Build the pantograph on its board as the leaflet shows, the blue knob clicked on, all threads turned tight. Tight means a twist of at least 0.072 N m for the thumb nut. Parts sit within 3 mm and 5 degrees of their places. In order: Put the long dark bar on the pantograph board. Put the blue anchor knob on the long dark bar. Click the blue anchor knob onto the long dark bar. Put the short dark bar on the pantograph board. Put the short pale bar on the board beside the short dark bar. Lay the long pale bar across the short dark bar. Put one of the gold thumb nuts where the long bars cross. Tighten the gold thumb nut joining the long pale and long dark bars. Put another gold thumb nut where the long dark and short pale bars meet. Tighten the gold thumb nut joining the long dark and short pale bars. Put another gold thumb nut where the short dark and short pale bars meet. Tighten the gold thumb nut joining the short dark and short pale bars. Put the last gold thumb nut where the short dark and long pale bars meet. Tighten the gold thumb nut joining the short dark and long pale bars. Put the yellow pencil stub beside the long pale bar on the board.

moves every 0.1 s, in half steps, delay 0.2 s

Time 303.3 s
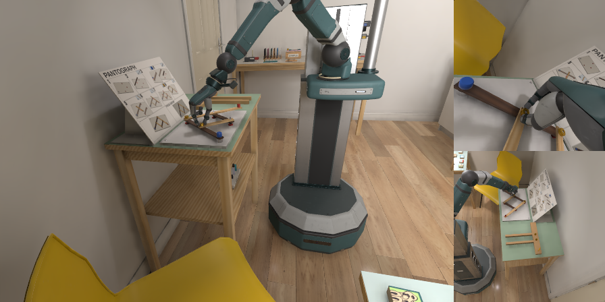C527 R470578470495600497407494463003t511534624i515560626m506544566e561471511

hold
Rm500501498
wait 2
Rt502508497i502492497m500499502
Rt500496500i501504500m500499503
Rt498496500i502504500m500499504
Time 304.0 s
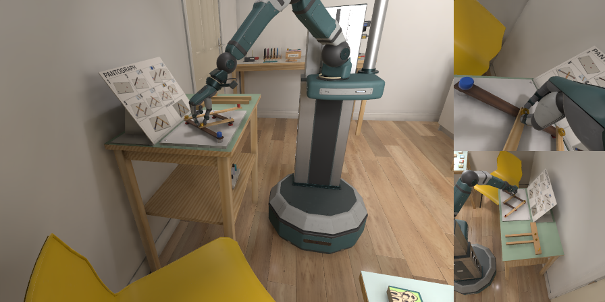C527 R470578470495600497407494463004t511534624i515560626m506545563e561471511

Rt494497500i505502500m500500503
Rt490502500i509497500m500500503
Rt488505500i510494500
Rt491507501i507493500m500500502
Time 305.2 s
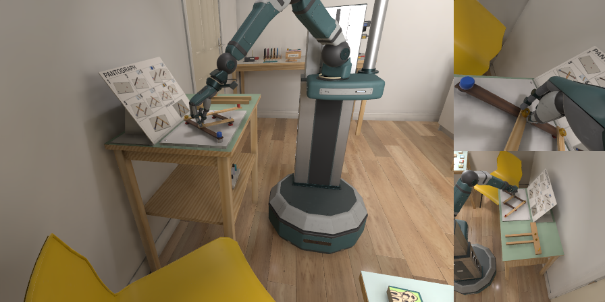C527 R470579470495600497407494463000t499540623i524553626m506544570e560471511

Rt517511496i497490495
Rt517512496i497489495
hold
Rt516514496
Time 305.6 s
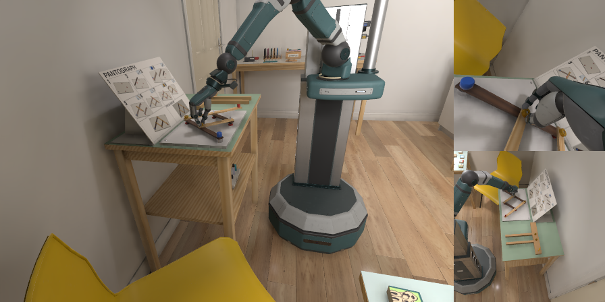C527 R470578470495600497407494463000t502538622i519556625m506544571e560471511

Rt510496501i497504500
Rt510493501i497508500
Rt510493501
Rt503496501i503503500
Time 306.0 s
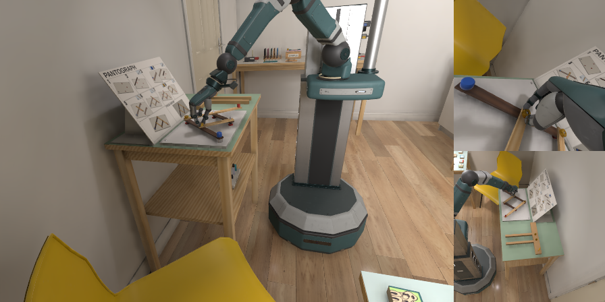C527 R470578470495600497407494463004t506533623i516561626m506544571e560471511

Rt493500501i508499500
Rt488505501i511495500
Rt488507500i510493500
Rt495508500i504492500
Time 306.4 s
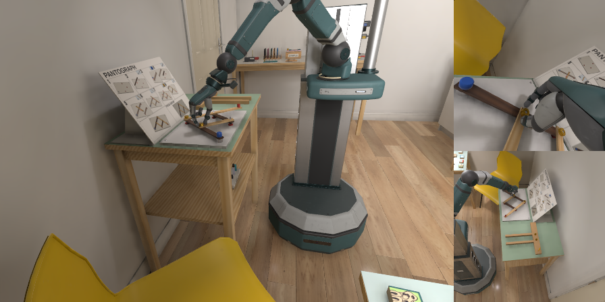C527 R470578470495600497407494463006t505532624i523562626m506544571e561471511

Rt506511499i497489498
R500500500t513514498i493485495
Rt515508500i494490497
Rt516507500i496491497
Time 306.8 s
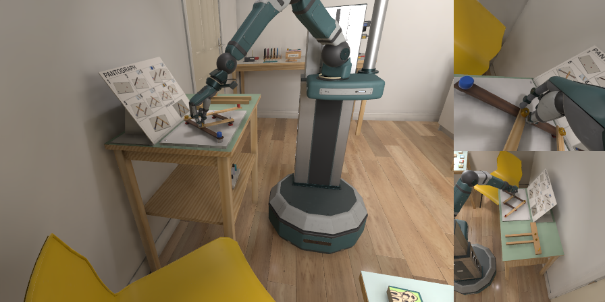C527 R470578470495600497407494463000t500540624i525555626m506544571e560471511

Rt516507499
Rt516508498i497491496
Rt516509497i496490495
Rt517510496i496489494
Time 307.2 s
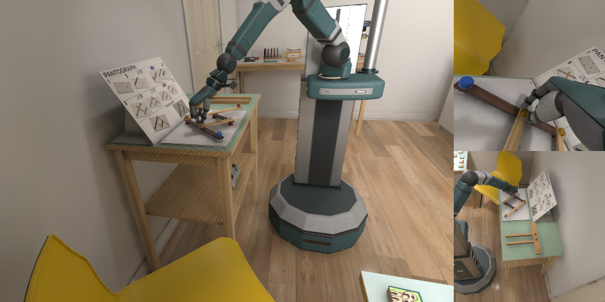C527 R469578470495600497407494463000t501540623i523555626m506544571e560471511

Rt516512496
Rt516513496i498488495
hold
Rt513513496i500487495
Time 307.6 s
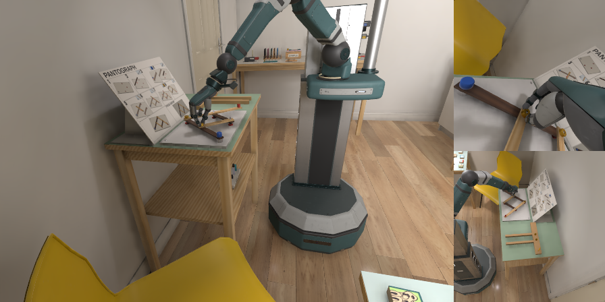C527 R470578470495600497407494463000t502538622i519557625m506544571e560471511

Rt512506498i500493497
Rt511496501i498504500
Rt510492502i497508500
hold
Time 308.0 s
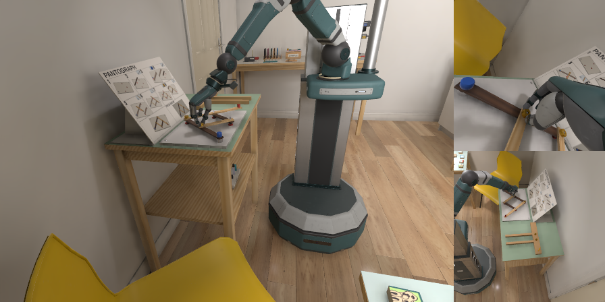C527 R470578470495600497407494463002t505534622i517560626m506544571e560471511

Rt504496501i499503500
Ri501501500
Rt500498500
Rt501500500i499500500
Rt503498501i499501500m500500502
Rt504498501
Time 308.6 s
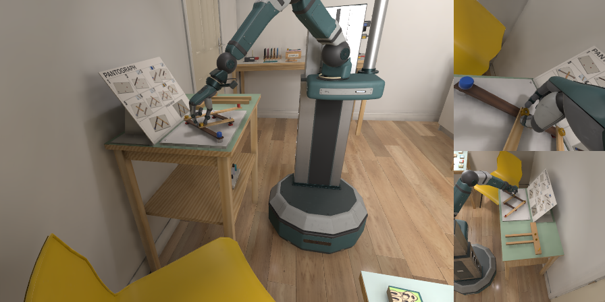C527 R470578470495600497407494463008t511531624i515565626m506544572e561471511

R500500500t505495501i500502500m500500502
R499486507t505494501i500502500m500500502
R500466518500502500500t504494501
R497464547500508500500t501498500
R495478579500514500500t499500500
R494492596501518498500
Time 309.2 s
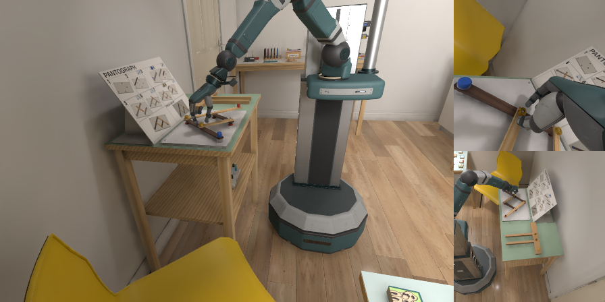C527 R470574473495600497407494464015t517525625i515567626m506544574e563468514

R493498603501518498500
R494500604501518498500
R493500606501520498500
R493500606501520498500
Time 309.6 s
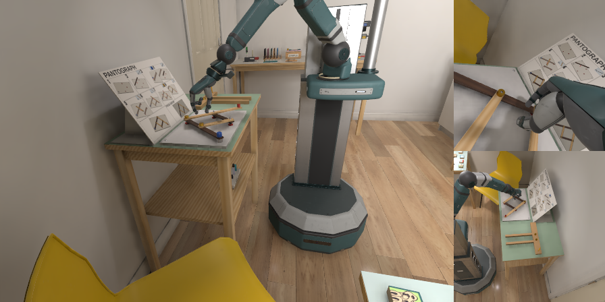C527 R468572495495600498403495478014t516526625i515567626m506544574e564465522

R493500606501520498500
R493500609501520498500
R493500609501520498500
R495500607501520498500
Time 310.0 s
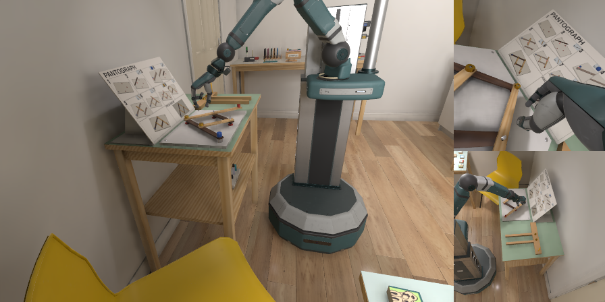C527 R467572514496600499401496491014t516526625i515567626m506544574e564464530

R495500607501518498500
R495500607501518498500
R493500609501520498500
R493500609501520498500
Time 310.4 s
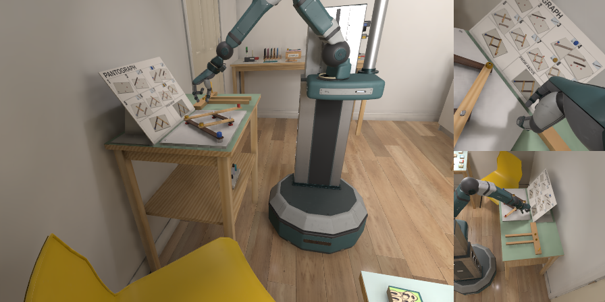C527 R465572536497600500400497505014t516526625i515567626m506544574e564465537

R495500607501518498500
R496500608501518498500
R495500607501518498500
R494500604501518498500
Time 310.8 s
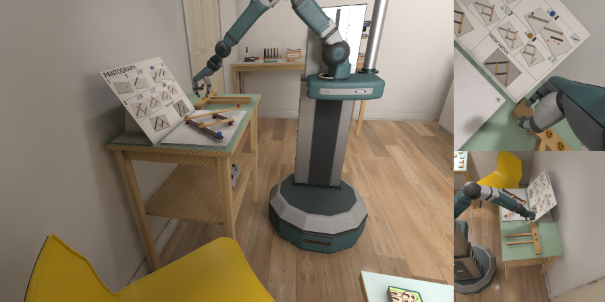C527 R464572559499600500402499519014t516526625i515567626m506544574e562467545

R495502600500516500500
R498514578500512500500
R499526551500508500500
R501524527
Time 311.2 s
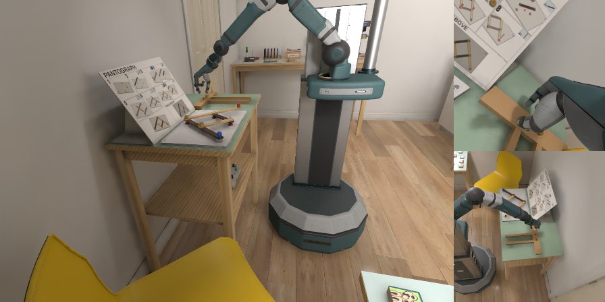C527 R462574581500600500405500532014t516526625i515567626m506544574e560470553

hold
R500500503500500500500
hold
hold
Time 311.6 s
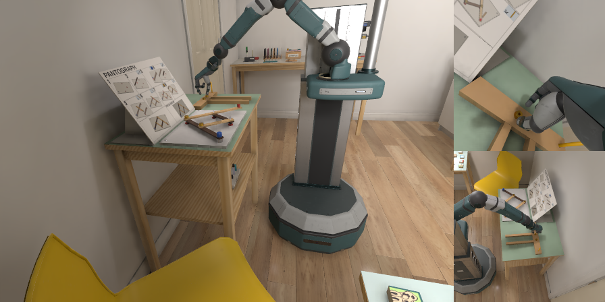C527 R462577584500600500406500533014t516526625i515567626m506544574e558472554

hold
hold
R500514500
R500528500
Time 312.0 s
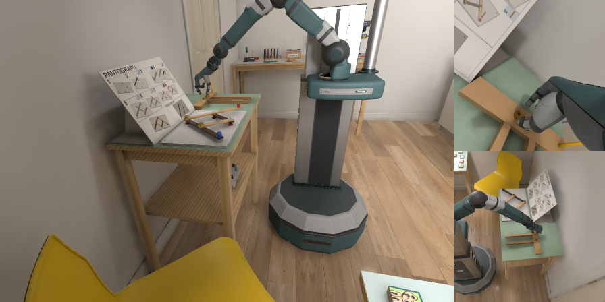C527 R462577584500600500406500533014t516526625i515567626m506544574e558472554

R500530500
R500524500
R500514500
hold
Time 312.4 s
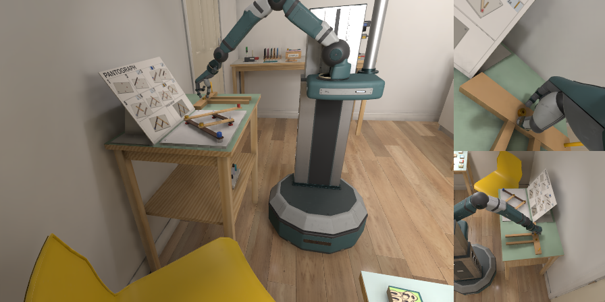C527 R462582584500600500406500533014t516526625i515567626m506544574e556475555

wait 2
Rt500506500i500495500
hold
Ri500494500
Rt499505500i500494500
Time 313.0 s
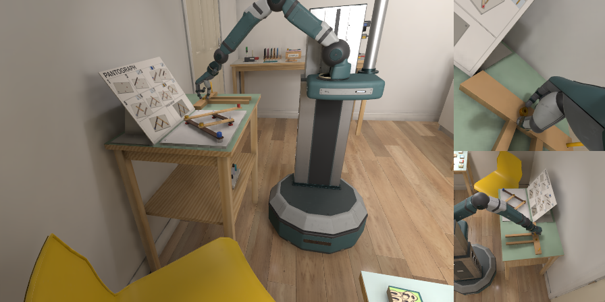C527 R462583584500600500406500533009t516529625i515564626m506544574e556475555

Rt499505500i500494500
Rt500502499i501497499
Rt501506497i501493497m500500499
Rt502511496i502489496m500500497
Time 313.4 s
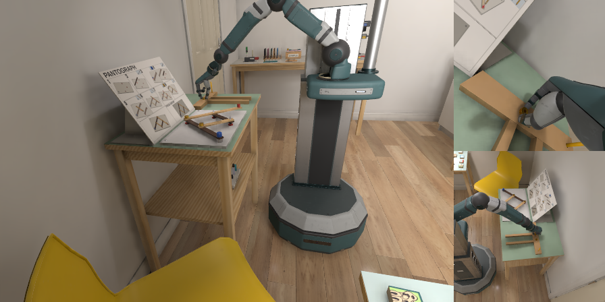C527 R462583584500600500406500533005t515532625i515561626m506544574e556475555

Rt502512496i502489496
Rt502512497m500500497
Rm500500497
Rm500500497
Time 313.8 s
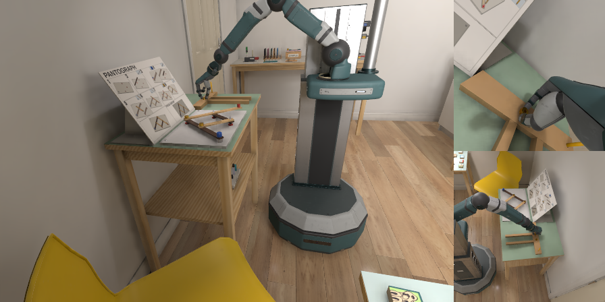C527 R462583584500600500406500533004t515533624i516559625m506544572e556475555

Rm500500497
R501484498
R500458497m500500497
R508444478500496500500
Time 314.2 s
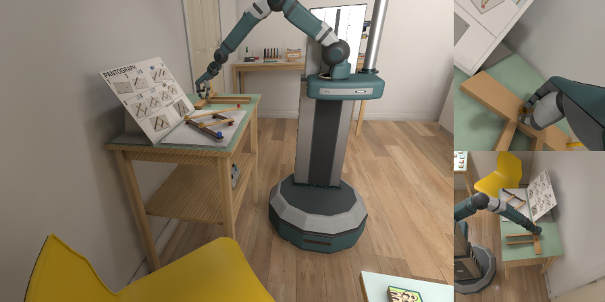C527 R462583584500600500406500533004t515533624i516560625m506544568e556475555

R519448446500490500500
R528466416500486500500t503511497m500500497
R532484402500484500500
R534498396500484500500
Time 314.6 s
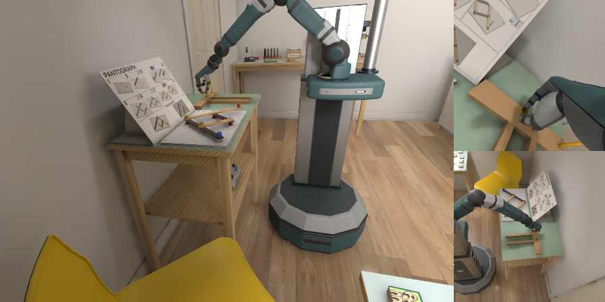C527 R465572577500600500404500529004t515533624i516560625m506544566e563467550

R534500393498482499500
R534500393498482499500
R534500393498480499500
R534500393500480500500
